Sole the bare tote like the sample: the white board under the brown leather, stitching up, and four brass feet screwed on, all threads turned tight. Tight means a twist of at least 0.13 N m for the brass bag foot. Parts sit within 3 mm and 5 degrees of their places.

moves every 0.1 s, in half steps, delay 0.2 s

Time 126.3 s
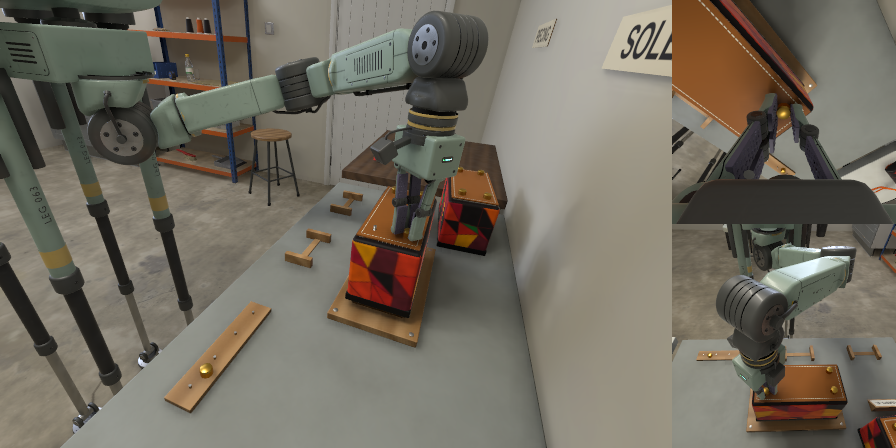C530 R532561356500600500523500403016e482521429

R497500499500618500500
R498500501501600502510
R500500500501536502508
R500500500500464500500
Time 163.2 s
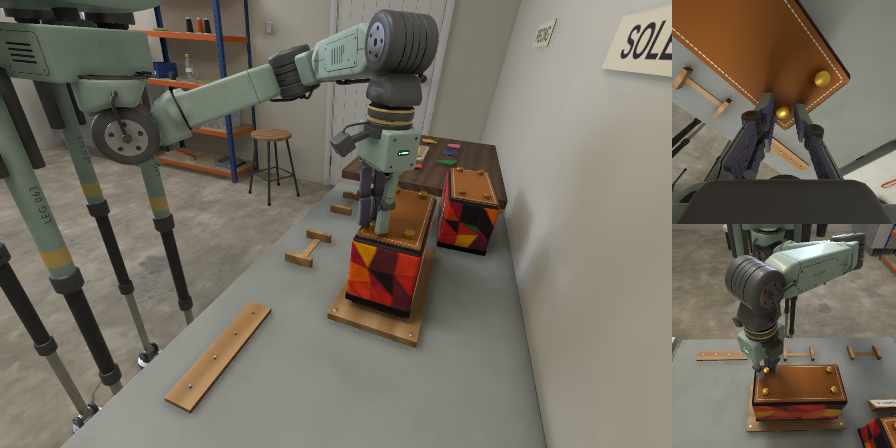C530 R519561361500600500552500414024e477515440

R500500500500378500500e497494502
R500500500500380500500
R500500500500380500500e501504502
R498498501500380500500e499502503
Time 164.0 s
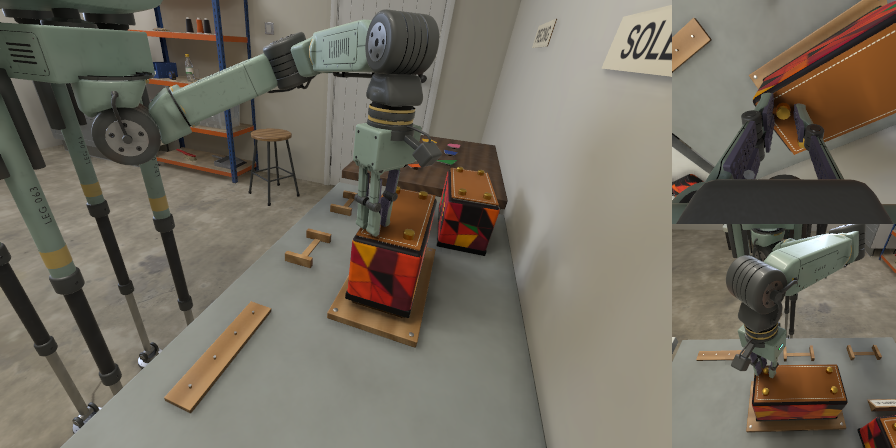C530 R519561361500600500563500578024e475510439

R498500501500380500500
R500500500500380500500e501504502
R500500500500378500500e502504499
R499502498500382500500e499496498
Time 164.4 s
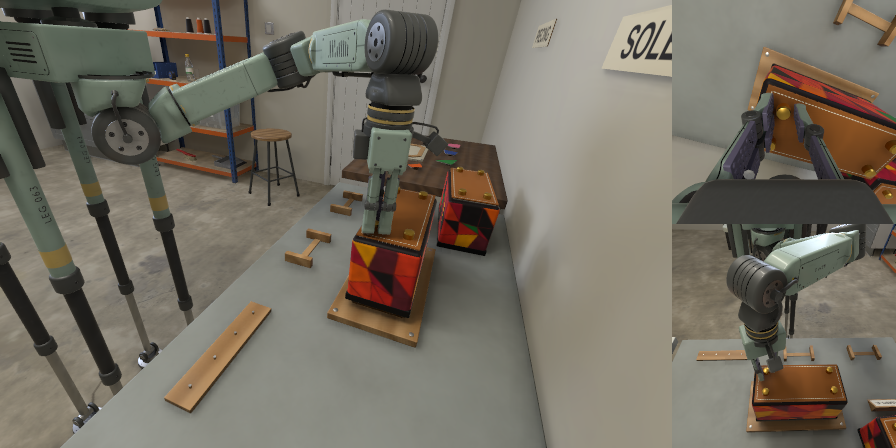C530 R519561362500600500478500598024e475510440

R500500500500378500500e501498497
R499498498500380500500
R499500498500382500500e496490498
R500500500500396500500e502504499
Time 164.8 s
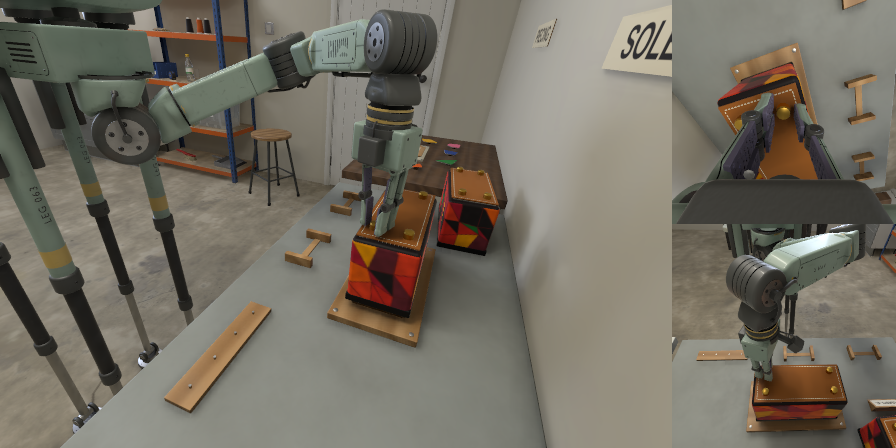C530 R519561361500600500416500554024e475510440

R500502500500434500500
R500500500500478500500
hold
hold
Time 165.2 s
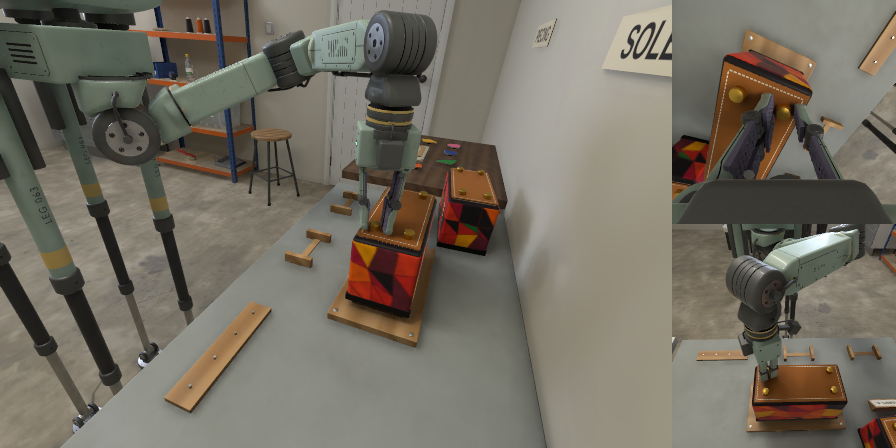C530 R519561361500600500400500496024e474509440

R501500502500528500488
R500500500500562500500
R500500500500590500500
R500502500500610500500e514534501
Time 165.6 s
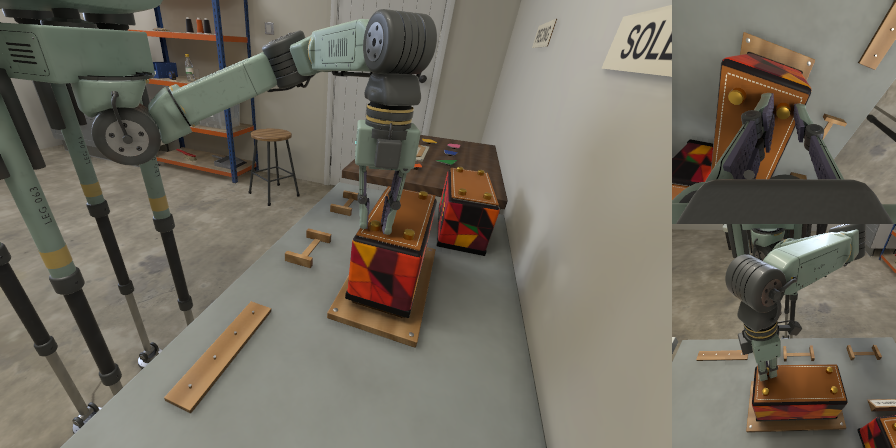C530 R519561361500600500401500510023e474509440

R500502500500618500500
R500502500500620500500
R500502500500622500495
R500502500500622500500
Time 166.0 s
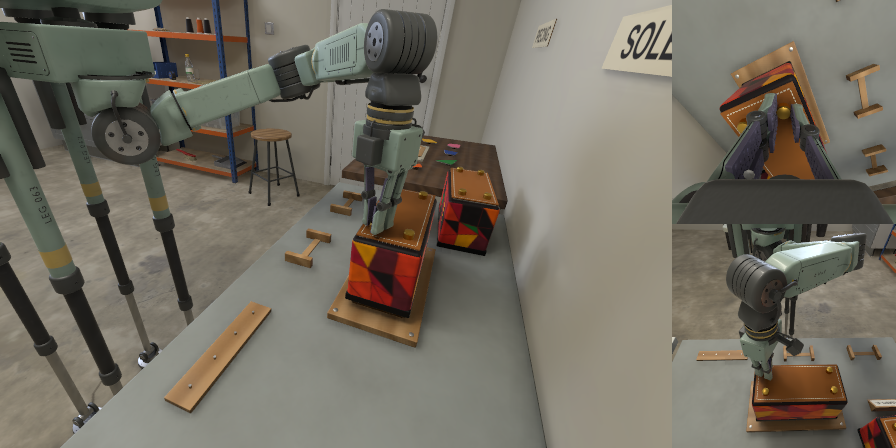C530 R519561361500600500448500585016e477517440

R500502500500618500500e503508498
R500502500500620500500e500500500
R500502500500622500500
R500502500500622500500e502502499
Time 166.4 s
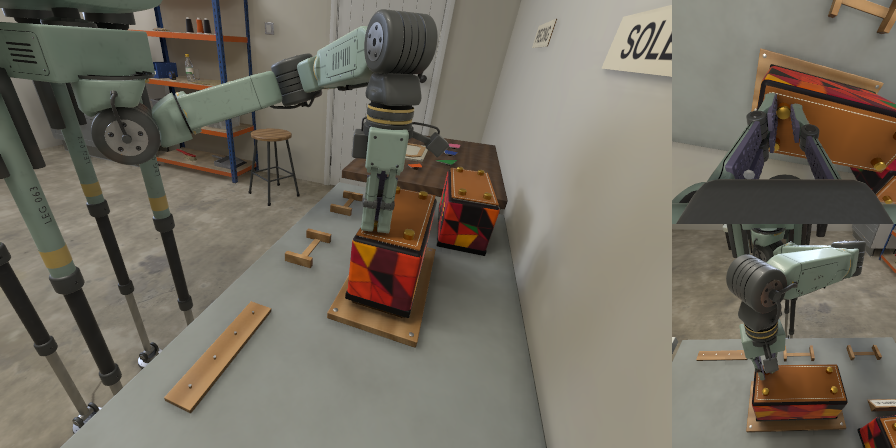C530 R519561361500600500533500594016e478519440

R500502500500618500500e498496501
R500502500500618500500
R500502500500622500500e502502496
R499502498501622502500e497492499
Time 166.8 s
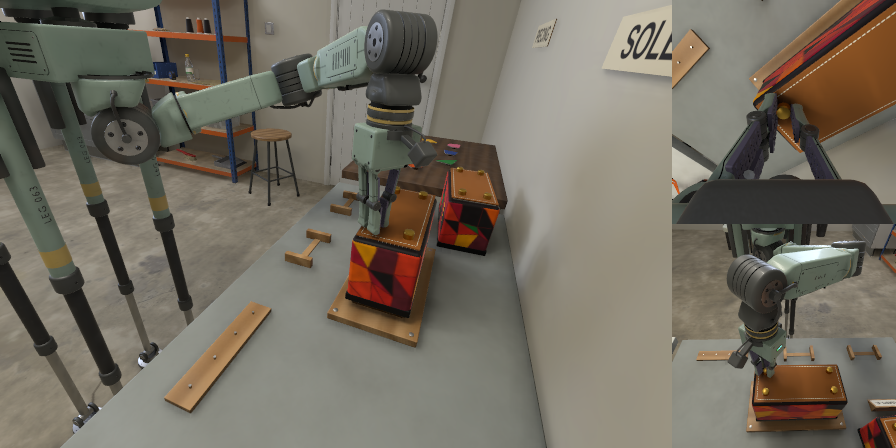C530 R519561361500600500594500533016e478520440

R499502498500620500500
R499502498500622500500e501498497
R499502498500622500500e499492498
R500502500500622500500
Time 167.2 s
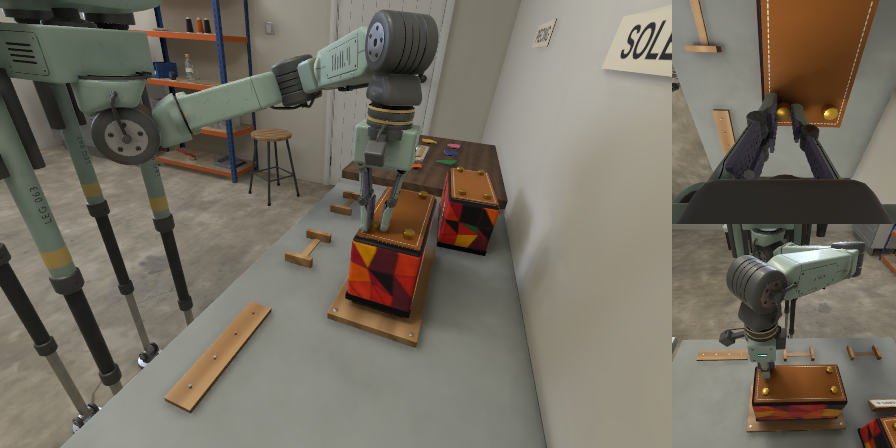C530 R519561361500600500590500456016e478520440

R500502500500620500500e502506499
R500502500500618500500e499494498
R499502498500622500500
R500502500500620500500
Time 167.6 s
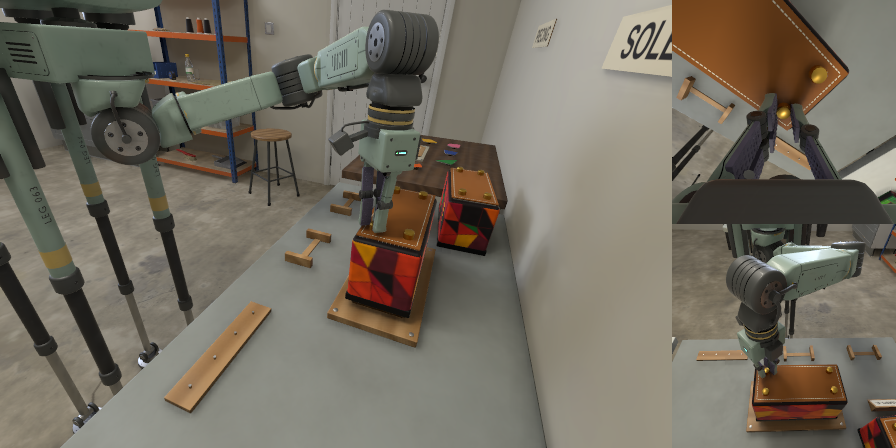C530 R519561361500600500522500402016e478520439

R500502500500618500500
R500502500500602500510
R500502500500536500508
R500502500500466500500
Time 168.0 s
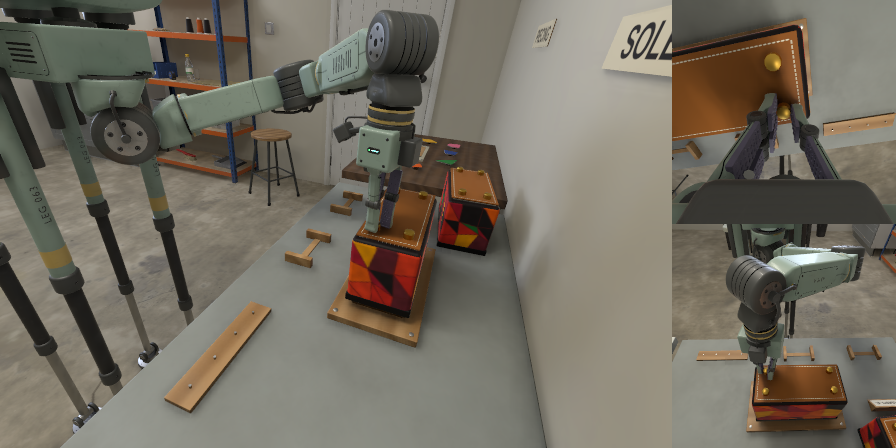C530 R519561361500600500434500425017e479523439

R500498500499416498500
R500498500500390500500
R500500500500380500500
R502500499500380500500
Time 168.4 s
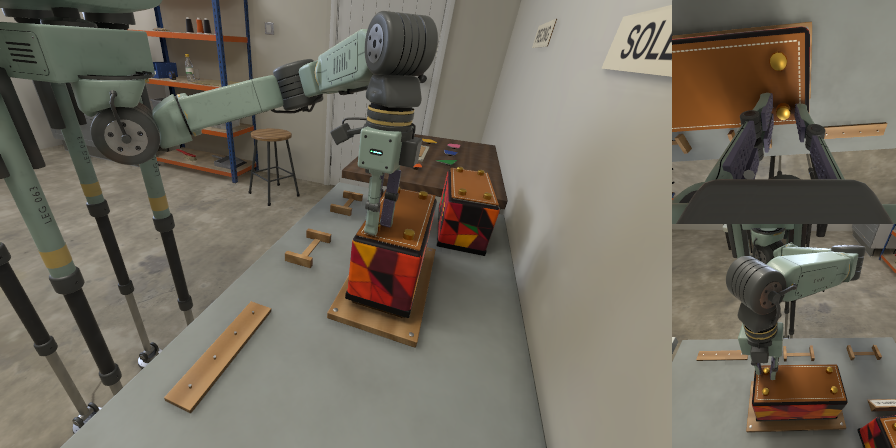C530 R519561361500600500467500406026e479522439

R500500500500378500500
R501498502500378500500
R500500500500380500500e487466501
R502500499500380500500
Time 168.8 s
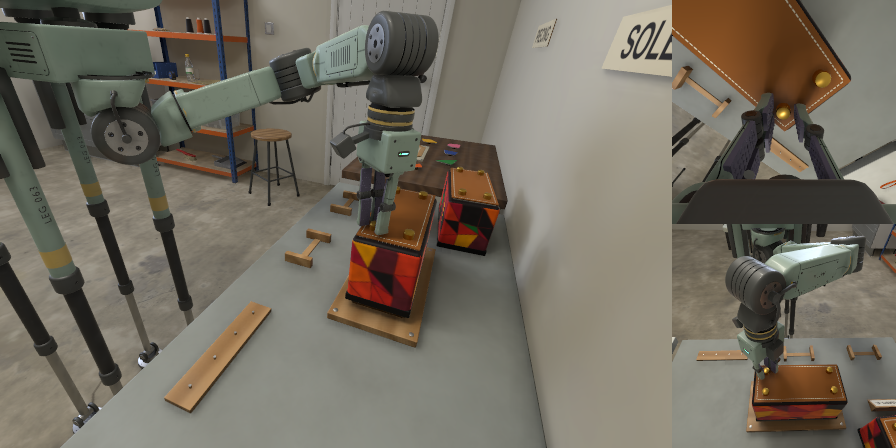C530 R519561361500600500553500415024e477517440

R501500502500378500500
R501500502500378500500e497496502
R500500500500378500500
R500500500500380500500e503506501
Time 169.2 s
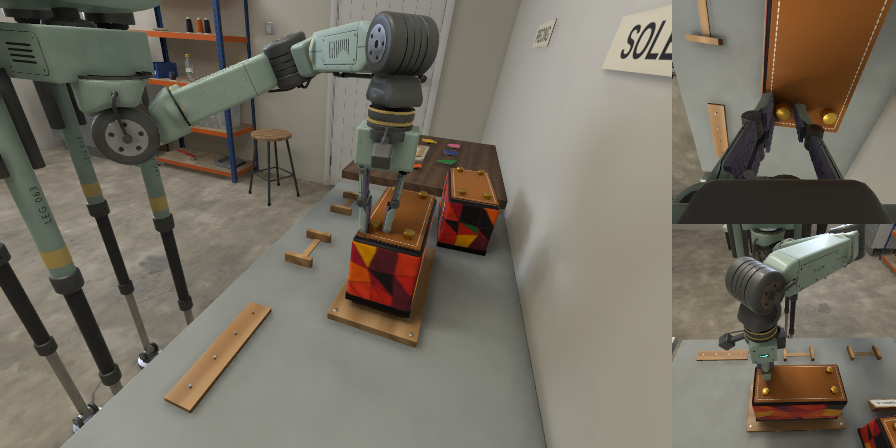C530 R519561361500600500599500488024e475510439

R498498501500380500500e500502504
R498500501500380500500e498496504
R500500500500378500500e498498501
R499500498500378500500e497496499
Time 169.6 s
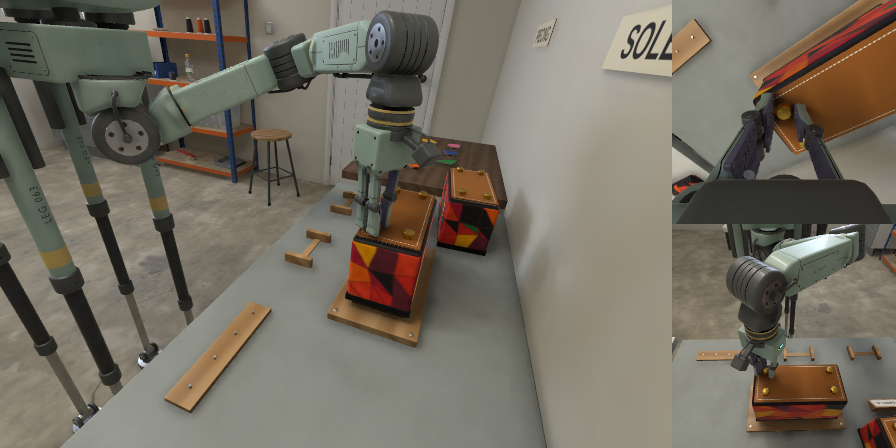C530 R519561361500600500564500577024e475510440

R500500500500380500500e501506502
R500500500500380500500
R500500500500380500500e503504501
R498500501500380500500e503504501
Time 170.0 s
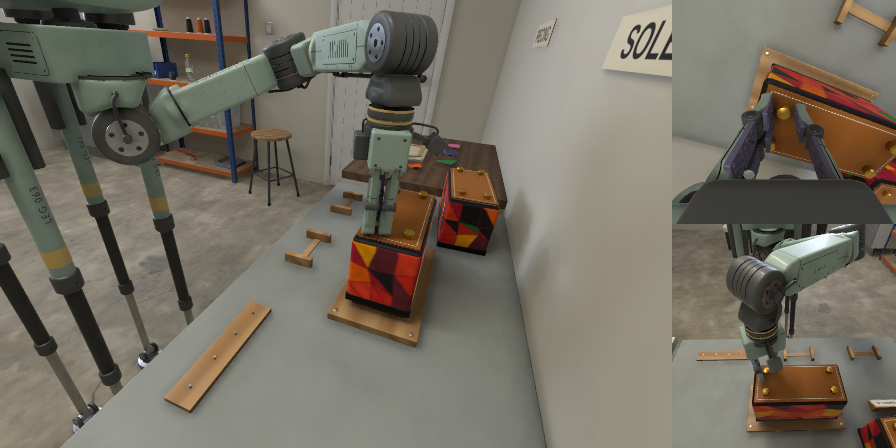C530 R519561361500600500479500598024e474509440

R499502498500380500500e500502500
R500500500500380500500e501502497
R499498498500384500500
R500500500500396500500
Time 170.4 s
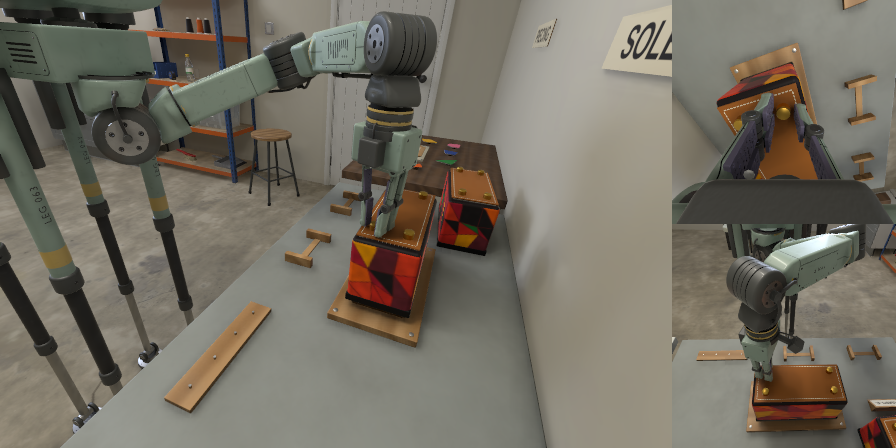C530 R519561361500600500410500544024e475510440

R500500500500434500500
R500500500500476500500
hold
R500500500500500500500
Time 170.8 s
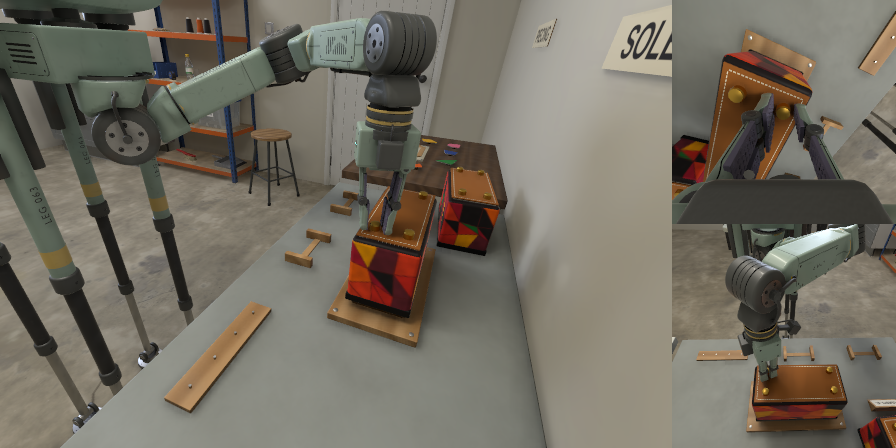C530 R519561361500600500400500496024e473507439

hold
R500500500500506500488
R500500500500530500500
R500500500500558500500
R500500500500588500500e514530504
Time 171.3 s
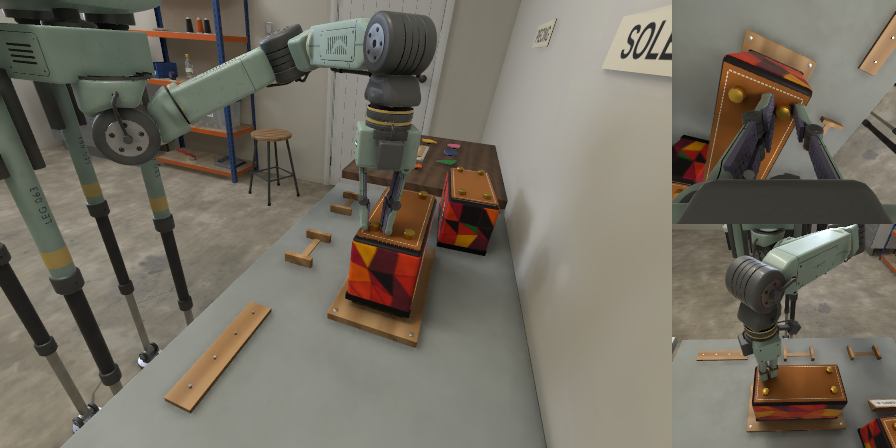C530 R519561361500600500400500500021e473507439

R500500500500610500500
R500500500500620500500
R500500500500620500495
R500500500500620500500
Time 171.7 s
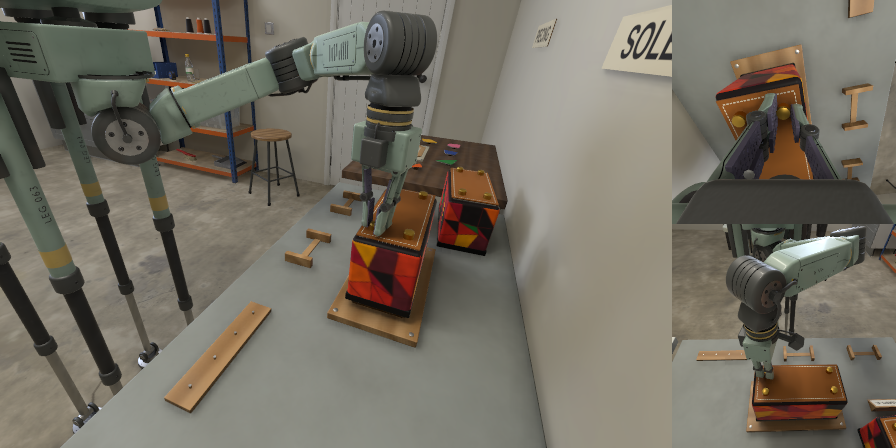C530 R519561361500600500423500564016e475512440

R500500500500622500500
R500500500500622500500
R500500500500622500500e504514500
R502500499500622500500e500502500
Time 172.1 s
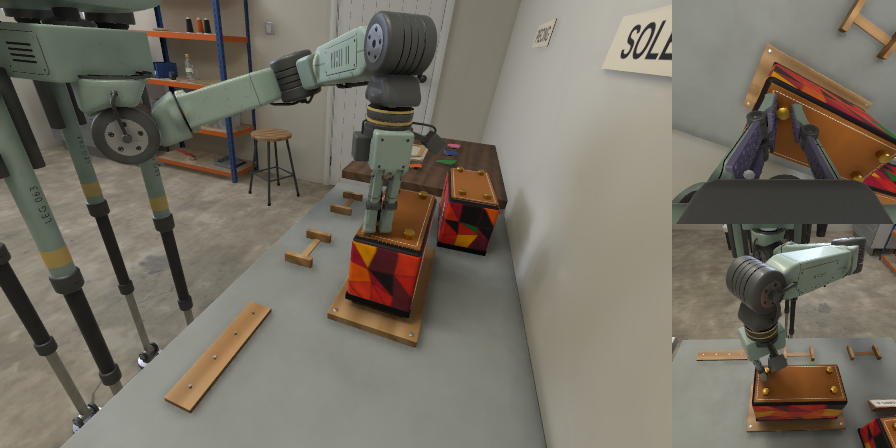C530 R519561361500600500501500600016e477517440

R502500499500622500500
R499502498500622500500e502504499
R499502498500620500500e498494501
R499502498501620502500
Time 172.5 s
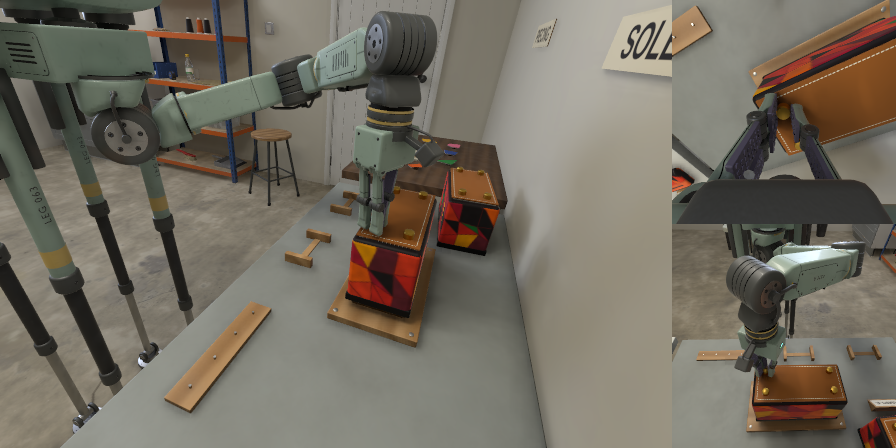C530 R519561361500600500579500561016e478520440

R499502498501620502500e504508495
R499502498501624502500e499496498
R499502498498620501500
R499502498498622501500e503508501
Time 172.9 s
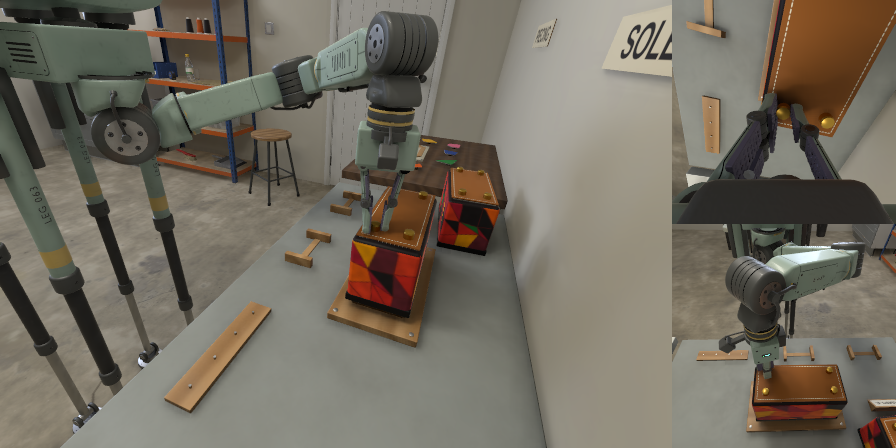C530 R519561361500600500597500477016e478520439

R499502498500622500500e499494498
R499502498500622500500
R500502500500622500500e503510498
R500502500500622500500e499492498
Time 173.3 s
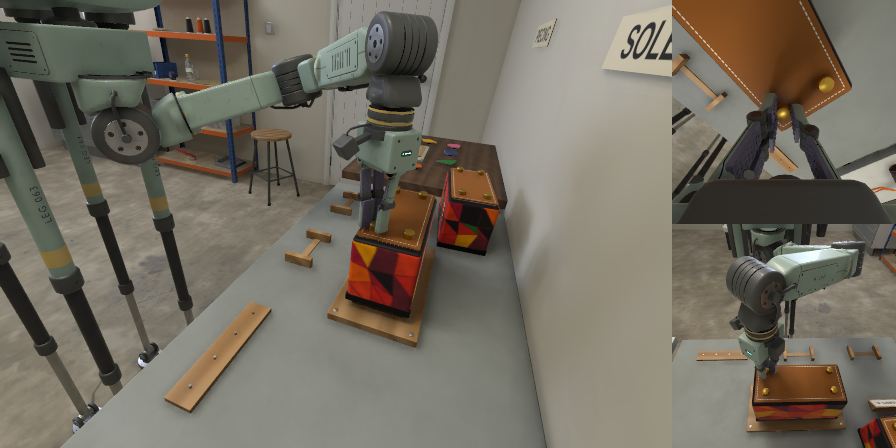C530 R519561361500600500543500410016e478519440

R500502500500620500500
R500502500500616500500
R500502500500600500510
R500502500500538500508
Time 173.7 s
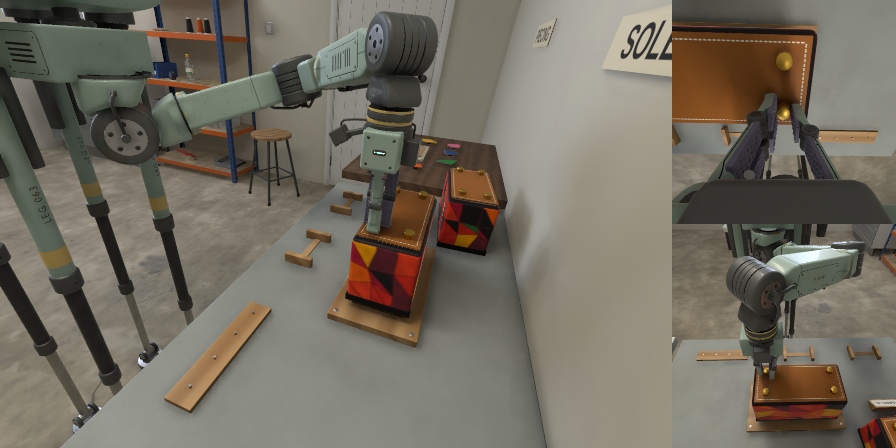C530 R519561361500600500457500410016e478520440

R500500500502464499500
R500498500500416500500
R500498500500392500500e491472501
R502500499500382500500
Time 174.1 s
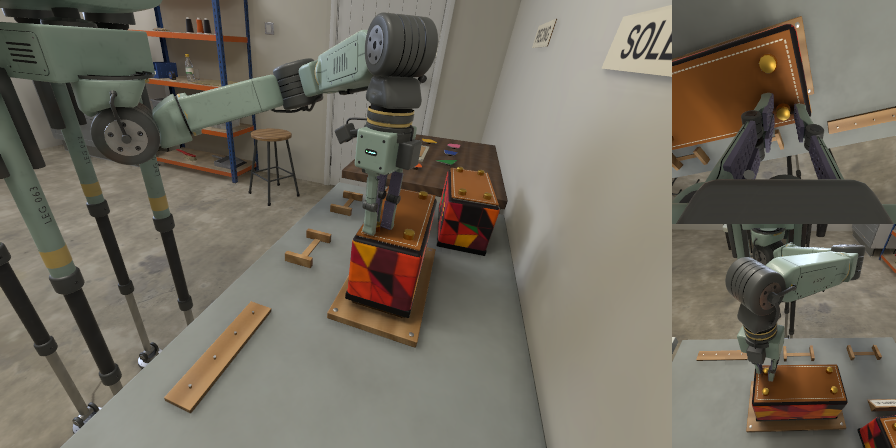C530 R519561361500600500456500410024e479520439

R502500499500380500500
R500500500500382500500
R501500502500382500500
R501500502500380500500
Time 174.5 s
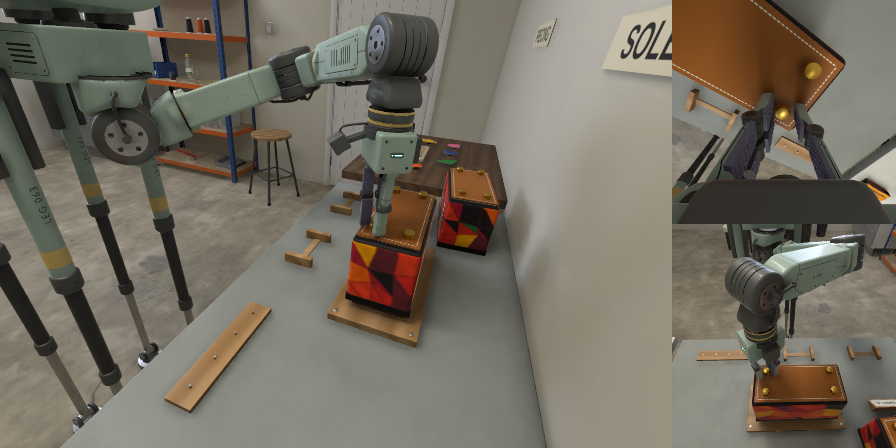C530 R519561361500600500530500405024e477516439

R501500502500382500500
R500500500500380500500e497494502
R500498500500384500500
R500500500500384500500e502506503
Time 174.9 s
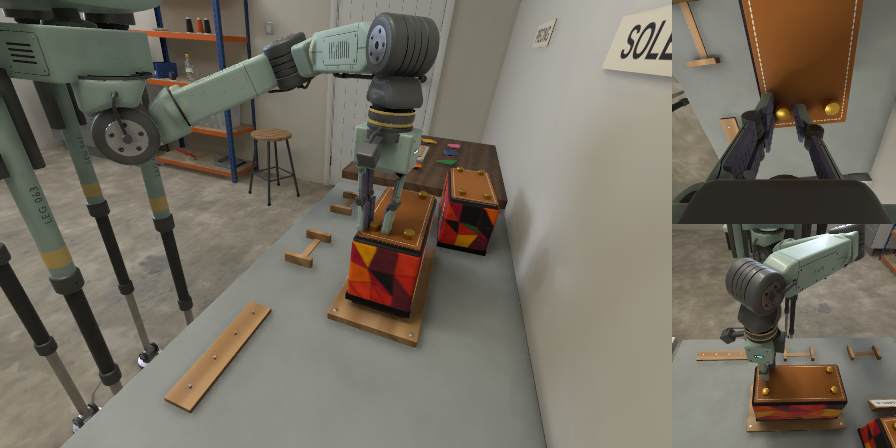C530 R519561361500600500593500463024e475510439

R500500500500380500500
R500502500500382500500e498500504
R501500502500380500500e499504503
R498500501500384500500e498498501
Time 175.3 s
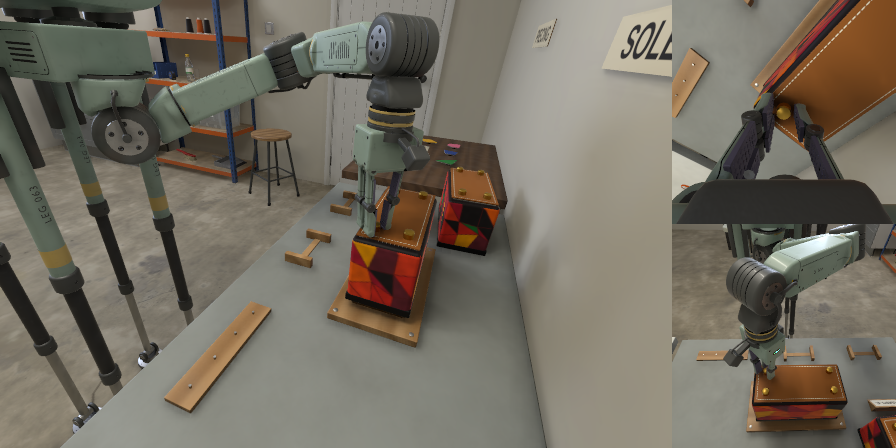C530 R519561361500600500587500548024e475510439

R498498501500382500500e501504502
R497498499500382500500
R500502500500382500500e503506501
R500500500500382500500e503504498
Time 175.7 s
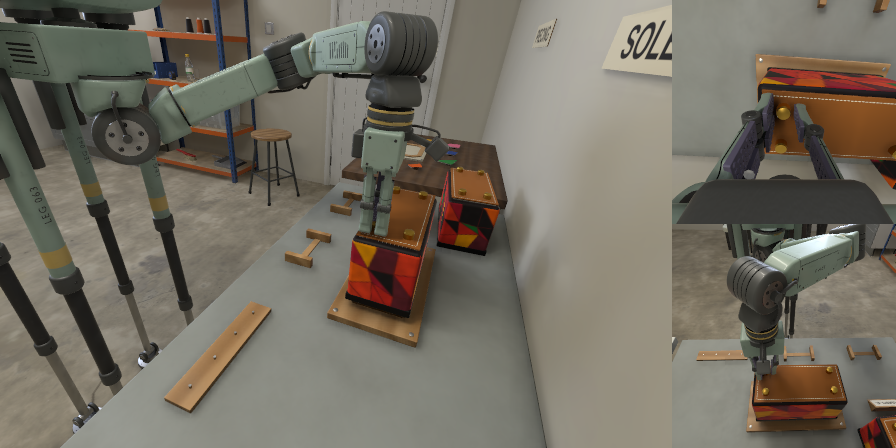C530 R519561361500600500519500598024e475510440

R499500498500382500500e499496498
R500500500500382500500e501498497
R500500500500382500500
R500500500500384500500e502504499
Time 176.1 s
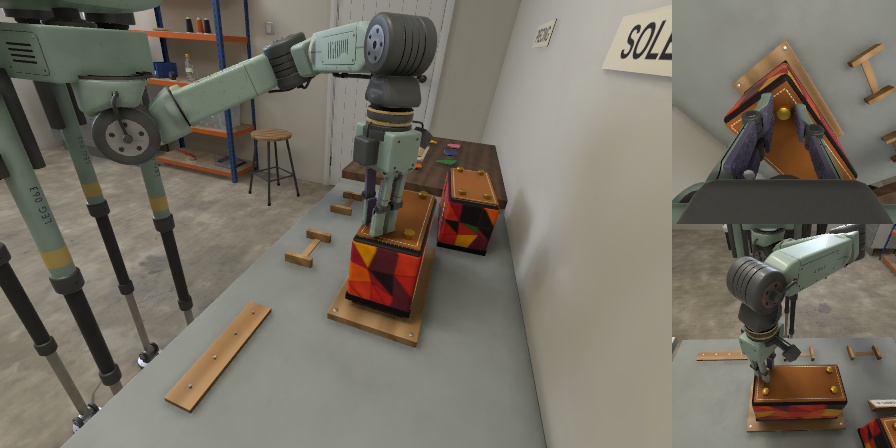C530 R519561361500600500437500577024e475510440

R499500498500394500500e504508500
R499502498500434500500
R500500500500476500500
hold
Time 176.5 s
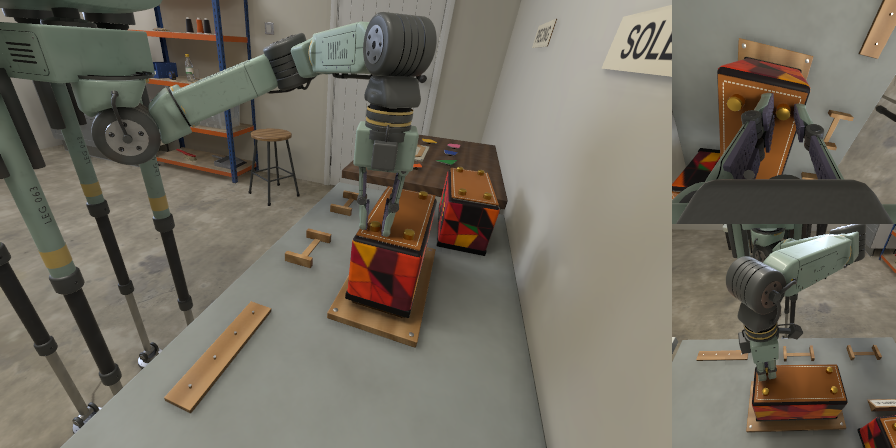C530 R519561361500600500400500507024e475510440

hold
R500500500500524500476
R500500500500550500500
R500500500500578500500
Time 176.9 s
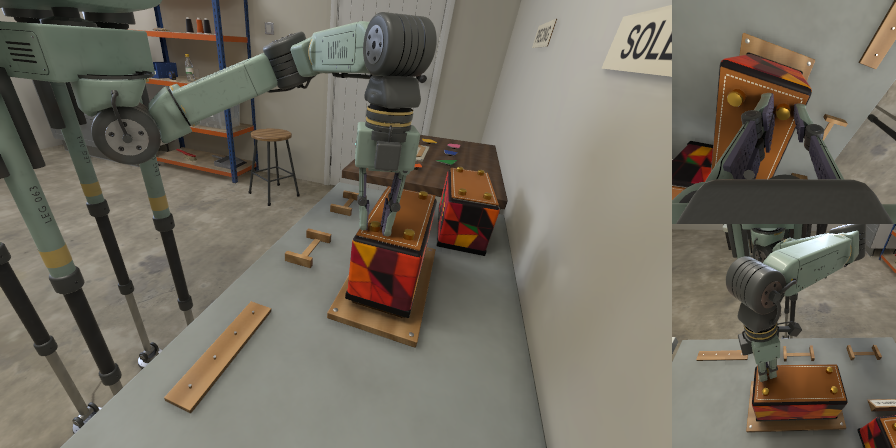C530 R518561361500600500401500512024e475510440

R501500502500598500500
R500500500500608500500
R500500500500608500500
R500500500500610500500e511530498
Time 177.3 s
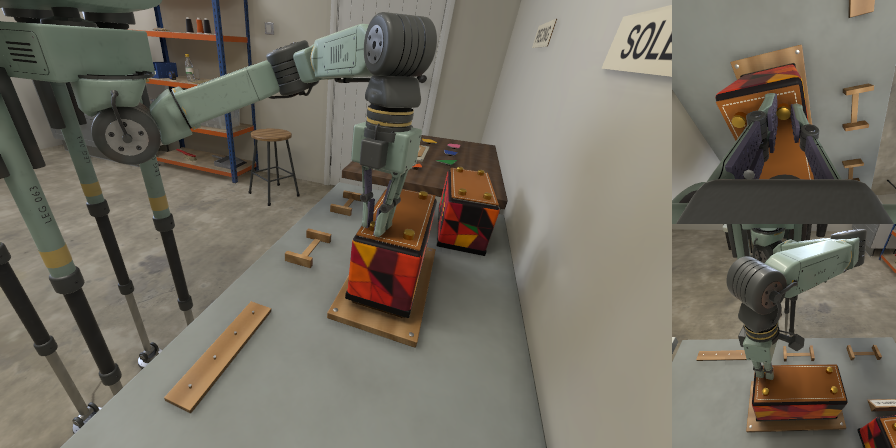C530 R519561361500600500429500570016e476515440

R500500500500612500500
R500500500500608500500
R500500500500610500500e501498497
R502500499500610500500
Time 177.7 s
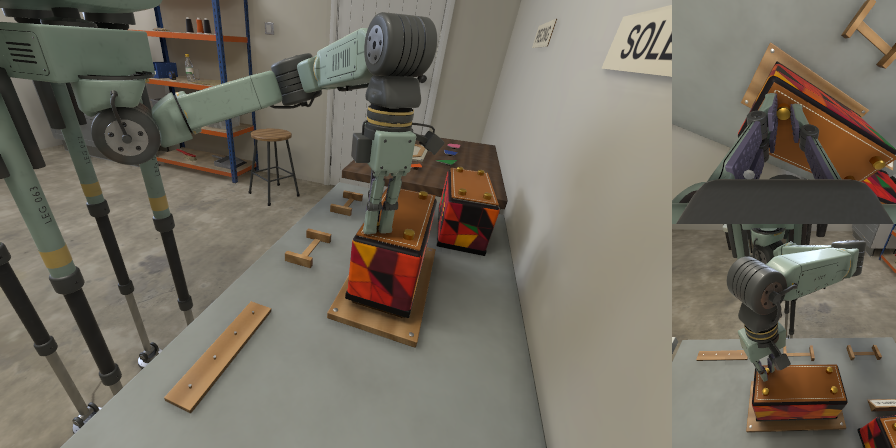C530 R519561361500600500502500600015e478520440

R502500499500610500500
R502500499500610500500e499494498
R502500499500608500500e496486500
R502500499500610500500
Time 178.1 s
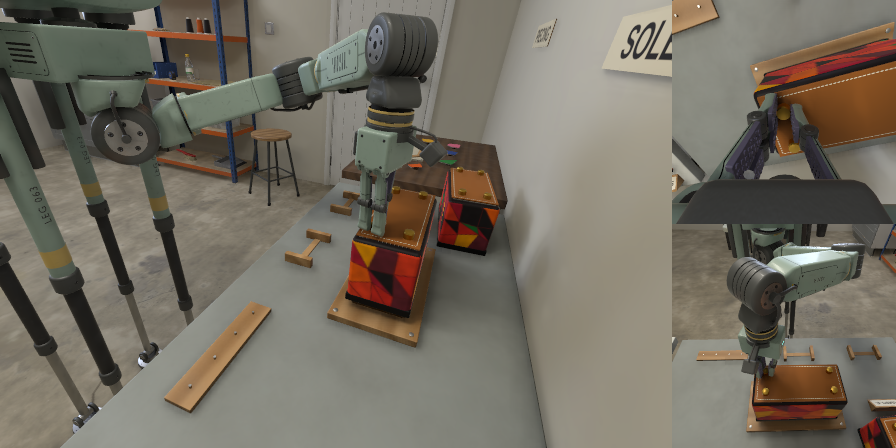C530 R519561361500600500567500574015e479521440

R499500498500610500500
R499498498500610500500e499494498
R499498498500610500500
R499498498500606500500
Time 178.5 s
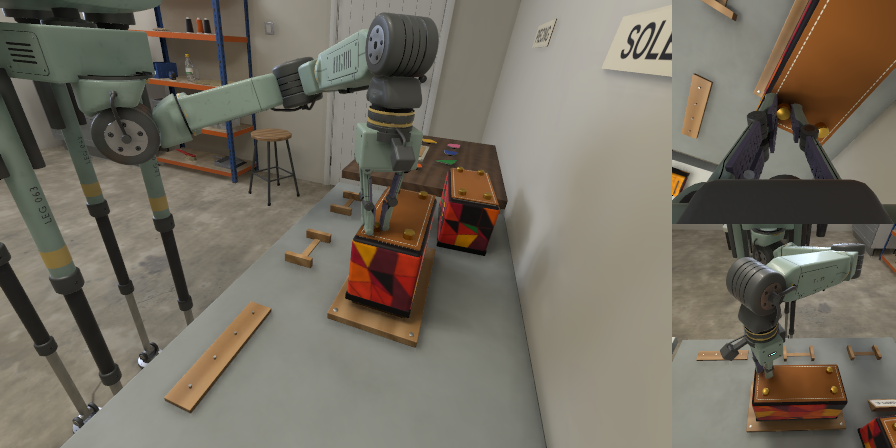C530 R519561361500600500600500503015e479521439

R499498498498600501500e503508498
R499498498498586501500e496484500
R500498500500570500500
R500498500500552500500
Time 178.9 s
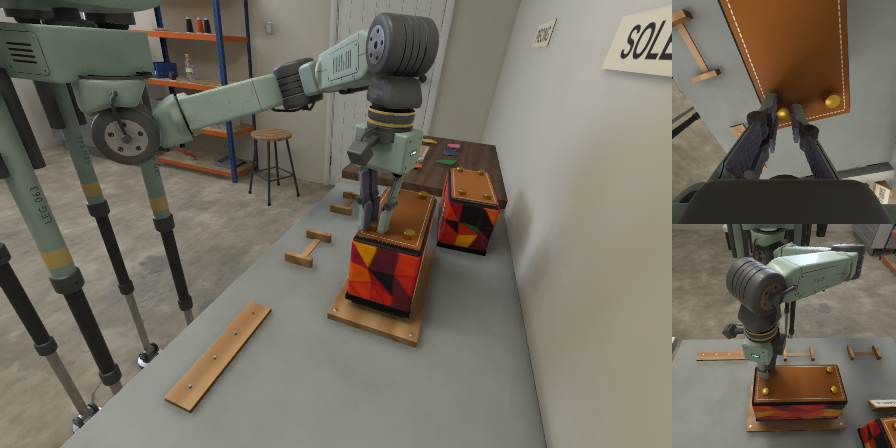C530 R519561361499600500575500433015e479521439

R500500500500534500500
R500500500500518500500
hold
hold
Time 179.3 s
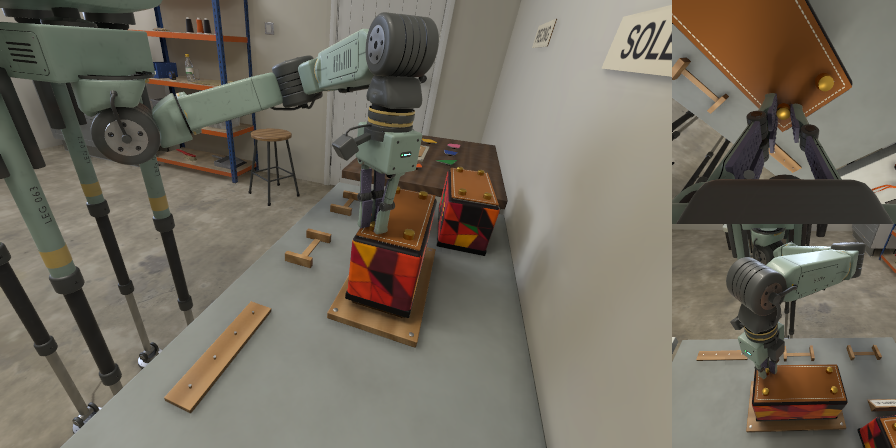C530 R519561361500600500548500413016e478520440

R499500498500528500500
R499500498500558500500
R499500498500580500500e496486500
R500500500500592500500
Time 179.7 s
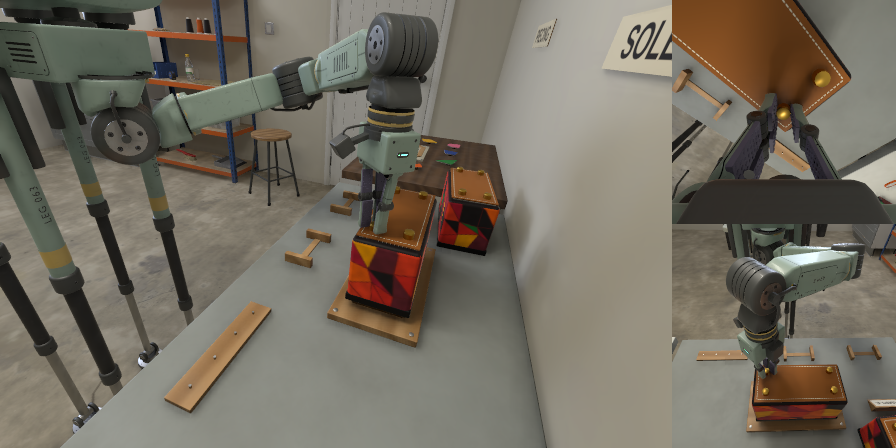C530 R519561361500600500534500406016e479521439

R499498498500586500500e498498501
R500498500500574500500
R500498500500552500500
R500500500500534500500
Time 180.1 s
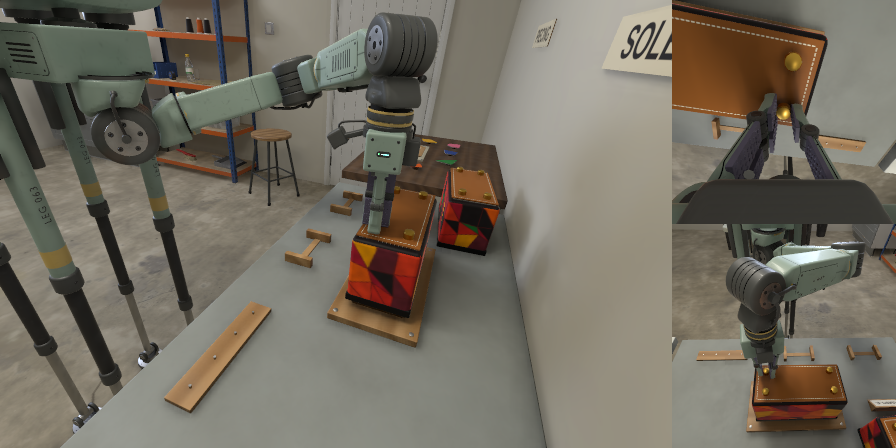C530 R519561361500600500474500404016e478520440

R500500500500518500500
hold
hold
R500500500500500500510
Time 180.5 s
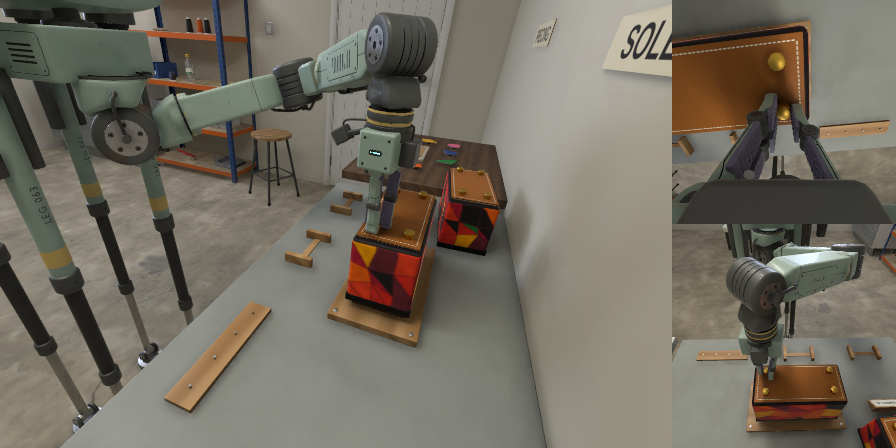C530 R519561361500600500453500412016e479521440

hold
hold
hold
hold
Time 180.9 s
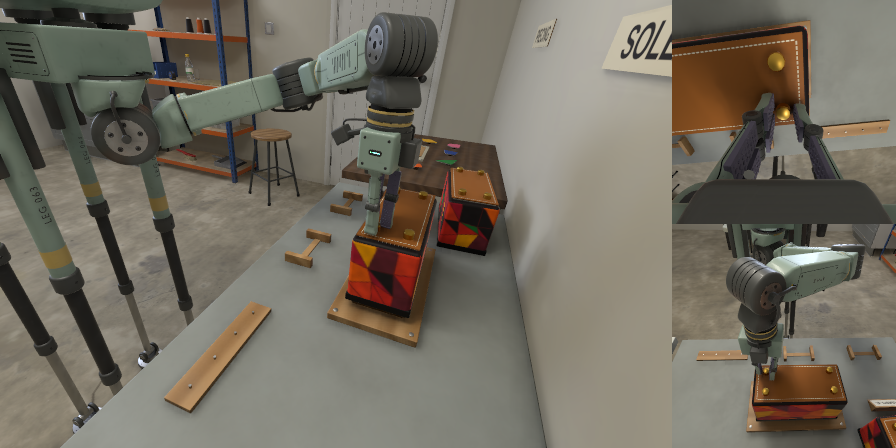C530 R519561361500600500453500412026e479521439

hold
R500480500
R494460501500500500519
R469448511
R446448522500500500540
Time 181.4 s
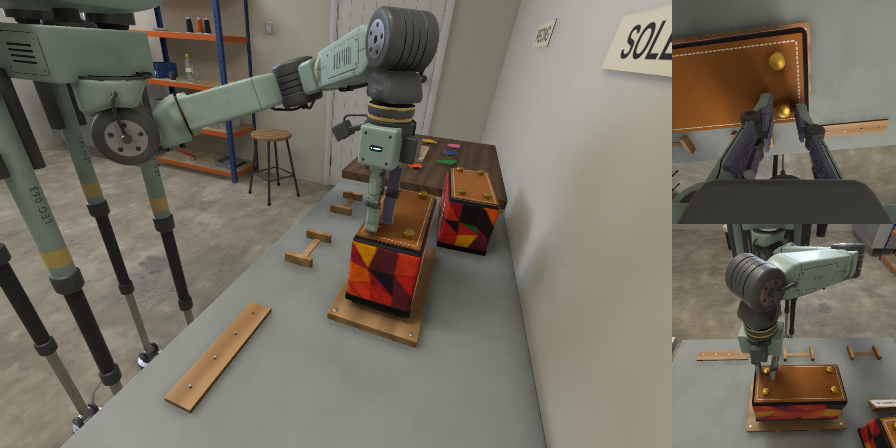C530 R518557361500600500453500412026e478519439

R423460530500500500540
R412476532500500500540
R412484535501500502540
R418488533501500502540
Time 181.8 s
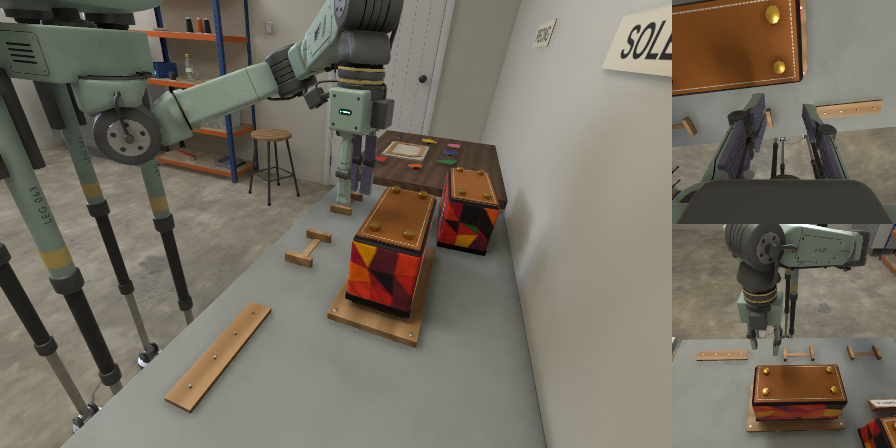C530 R506549366501600500453500412049e474515445

R436492525501500502540
R456496516499500503540
R479498507499500503540
hold
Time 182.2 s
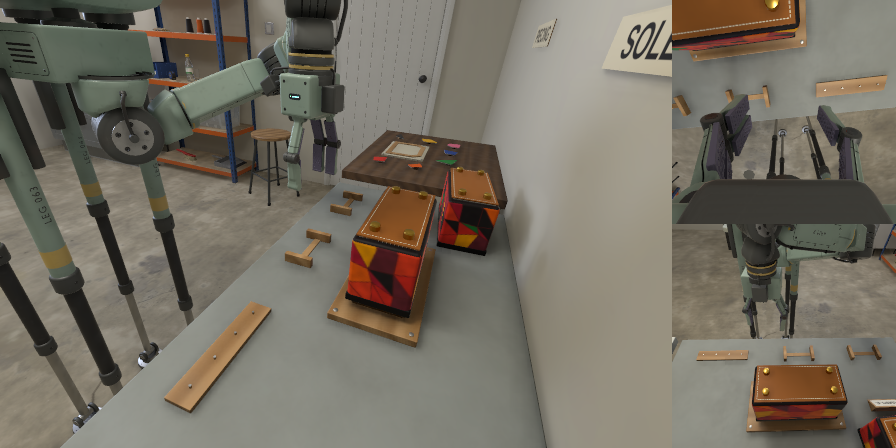C530 R490547372501600500453501412084e468514455

hold
R500502500
hold
R504500500500494500466
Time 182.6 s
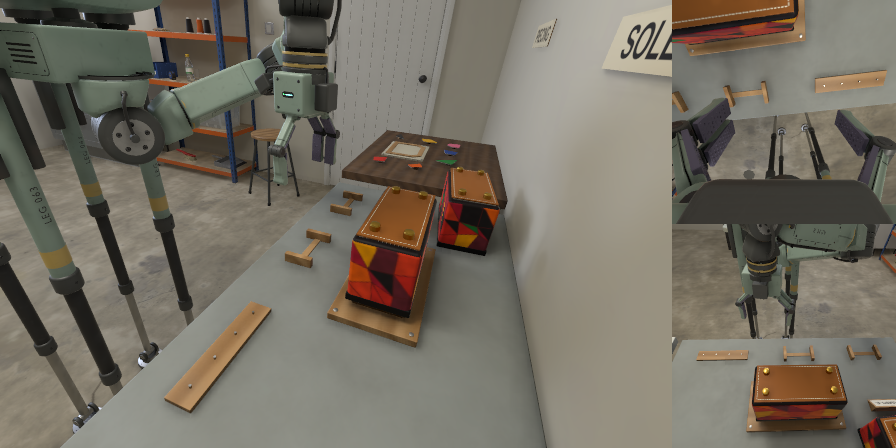C530 R488546373500600500453500412118e467514456

R515500494500480500500
R530502488500468500460
R545502481500464500460
R555502480500466500460
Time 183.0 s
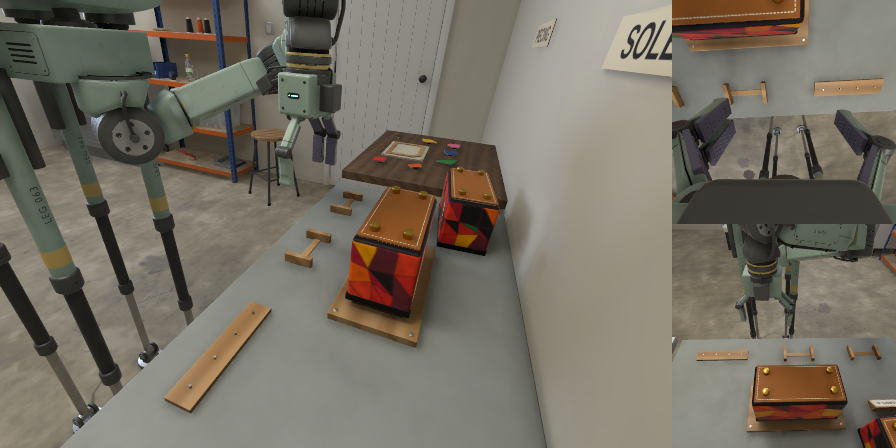C530 R490547372500600500462500407110e468513455

R561502478500464500460
R562504476500464500460e514486464
R564504475501464497460e514484460
R562504476501466497460
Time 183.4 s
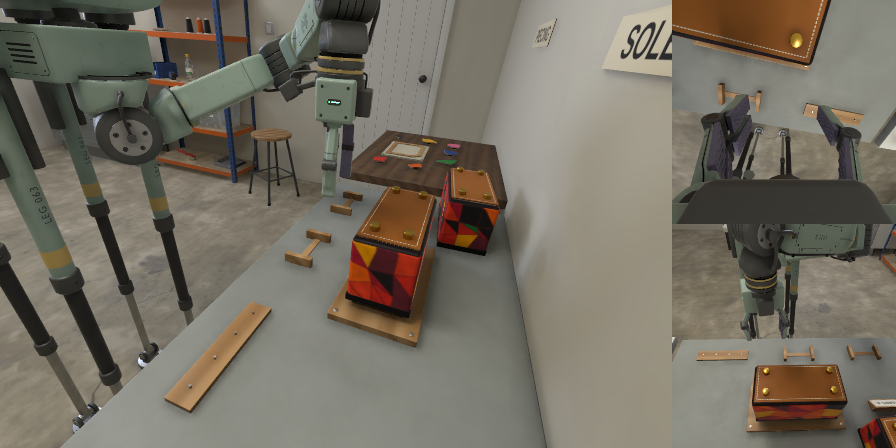C530 R504547367499600500491500400069e471510447

R557508479499464498468
R549518481499464498500
R532532488499466498500
R517538493499464498500
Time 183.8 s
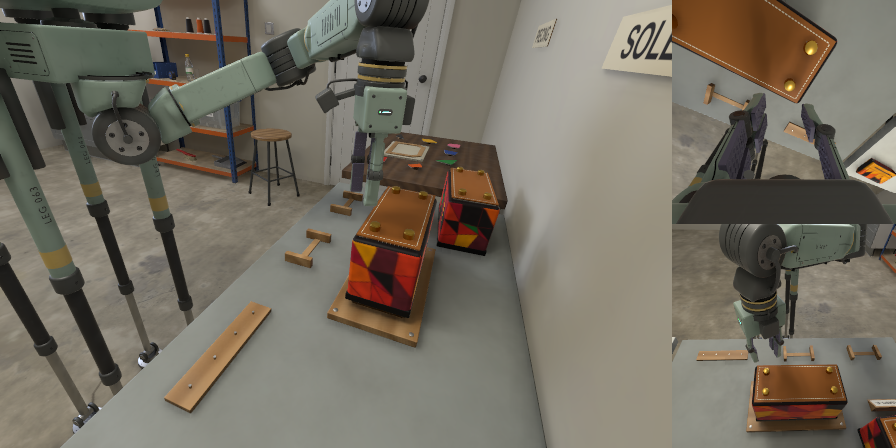C530 R516549362500600500518500402033e474509439

R506538499500464500500
R502534499500470500500
R500528500500480500500
R500522500499490498500
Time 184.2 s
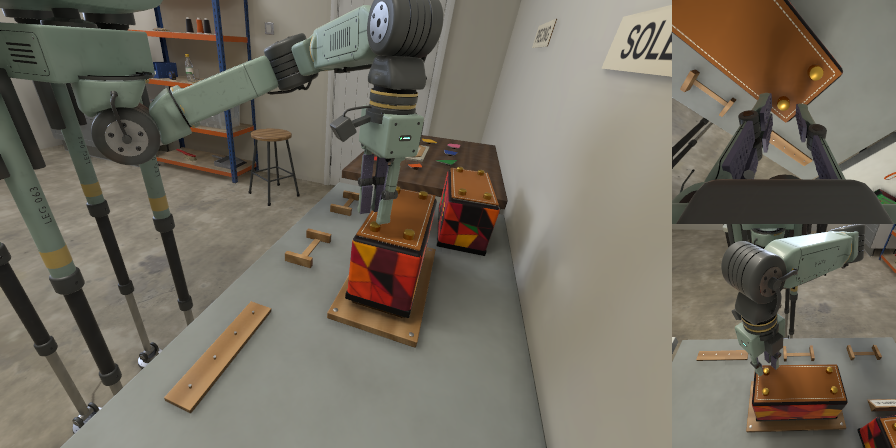C530 R519557361499600500542500409028e475511439

R500514500
R500508500500500500500
R500504500
hold
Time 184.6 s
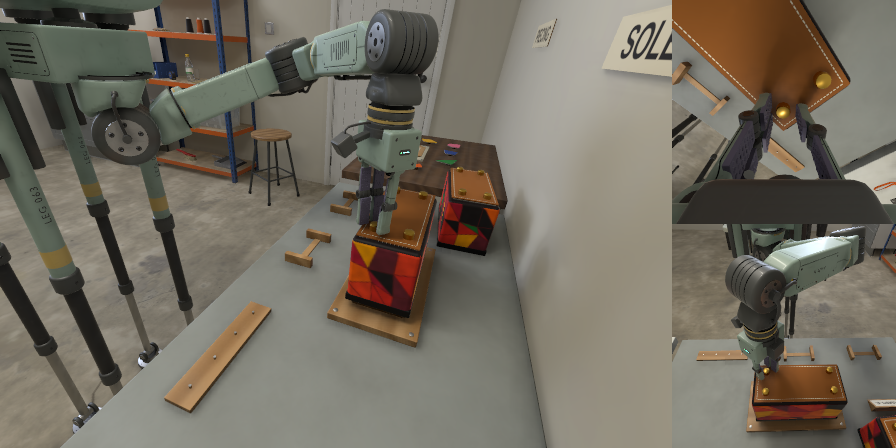C530 R519561361500600500546500411028e476512440

hold
R500500500500500500472
hold
hold
hold
